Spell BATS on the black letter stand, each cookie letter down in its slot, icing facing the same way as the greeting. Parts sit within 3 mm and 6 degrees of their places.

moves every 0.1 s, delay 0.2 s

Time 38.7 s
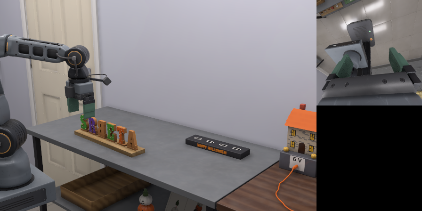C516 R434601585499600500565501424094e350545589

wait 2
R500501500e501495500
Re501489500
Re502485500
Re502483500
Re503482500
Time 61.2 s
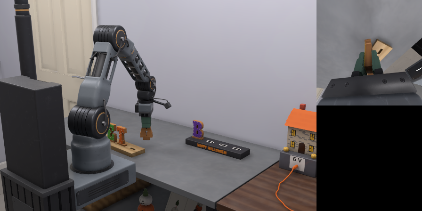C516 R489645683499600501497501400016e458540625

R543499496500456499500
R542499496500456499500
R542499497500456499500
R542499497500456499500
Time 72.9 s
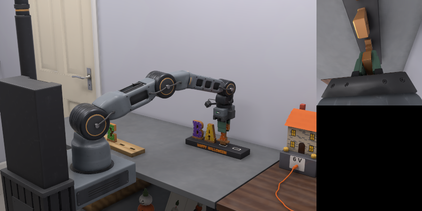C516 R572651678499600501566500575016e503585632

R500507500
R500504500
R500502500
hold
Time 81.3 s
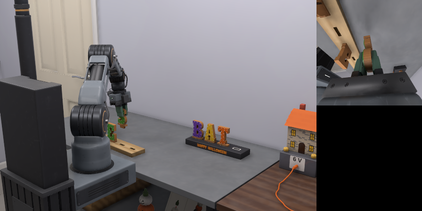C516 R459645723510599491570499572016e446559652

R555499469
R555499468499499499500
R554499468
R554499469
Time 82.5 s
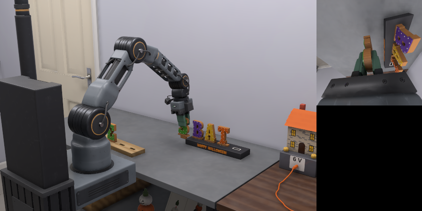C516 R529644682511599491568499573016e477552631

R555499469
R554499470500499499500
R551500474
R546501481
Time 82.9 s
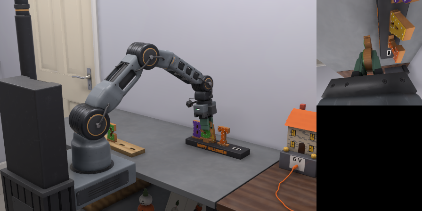C516 R556644666511599491567500574016e488557626

R539504496
R533507510
R526508518
R519507519
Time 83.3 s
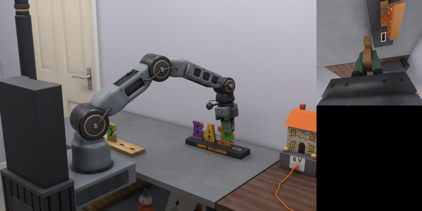C516 R576645658511599491567499575016e500569623

R512505515
R506503508
R502501503
R500500501
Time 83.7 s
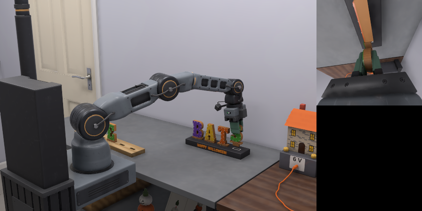C516 R585648665511599491567499575016e506588628

hold
hold
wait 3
R500504500
R500508500
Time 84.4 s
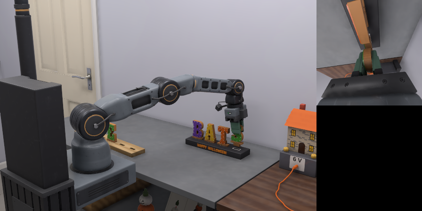C516 R586648665512599491567499575016e506591628

R500509500
R500509500
R500509500
R500509500
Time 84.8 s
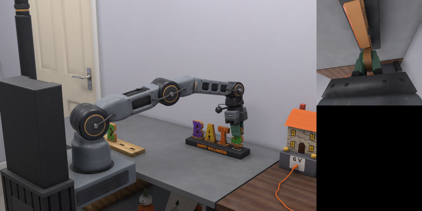C516 R586651665512599491567499575016e507592628

R500507500
R500504500
hold
hold
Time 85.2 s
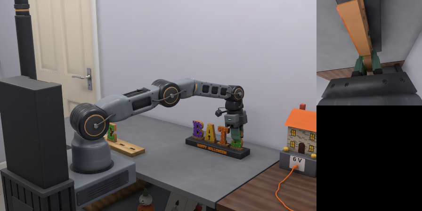C516 R586655665511599491567499575016e507593628

R500501500499500500513
hold
R500500500
hold
hold
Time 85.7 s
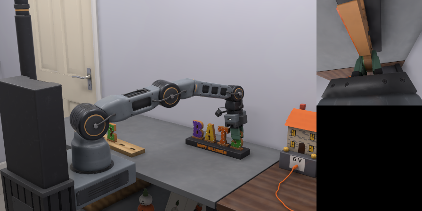C516 R586655665511599491567499575016e507594629

hold
hold
hold
R500493500500500500517
R500485500501500500518
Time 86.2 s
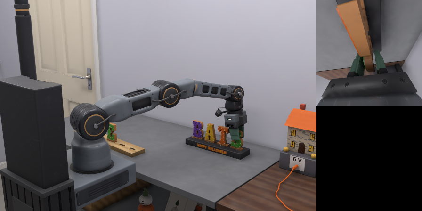C516 R586655665511599491567499575029e507594629

R499471500
R498461499500500500524
R492460496500500501500
R485466492501500502522
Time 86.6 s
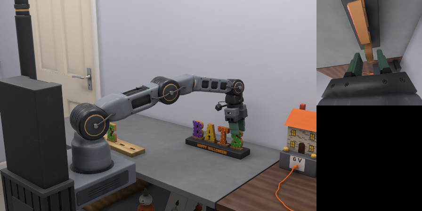C516 R586646665512599491567499575044e506590628

R477473488503500504500
R469479485504500505525
R465484482504500506500
R464487482504500506515
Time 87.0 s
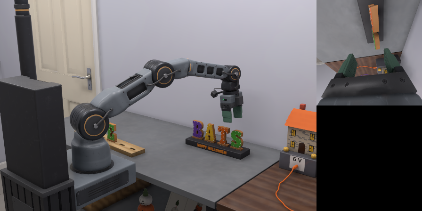C516 R577632662508600494567499575074e501573625

R473492486503500505500
R483495492502500504500
R492498497
hold
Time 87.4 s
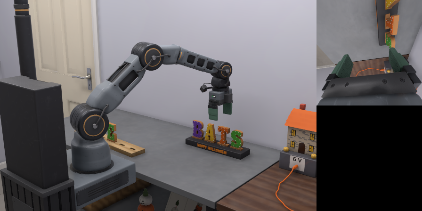C516 R564627655501600500567500575094e491556617

hold
R501500500
hold
hold
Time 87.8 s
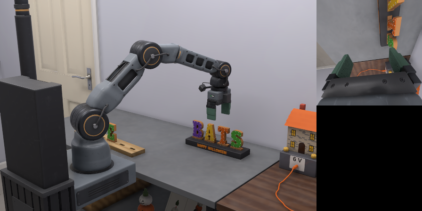C516 R563626655499600500567500574094e490554617

hold
hold
hold
hold
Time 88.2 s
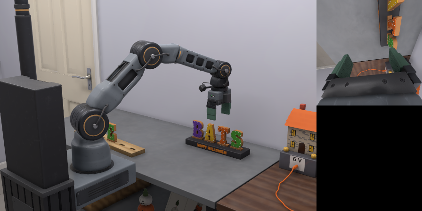C516 R563626654499600500567500574094e490554617

hold
hold
hold
hold
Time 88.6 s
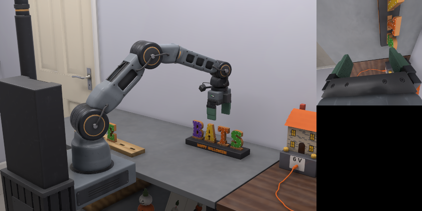C516 R563626654499600500567500574094e490554617

done
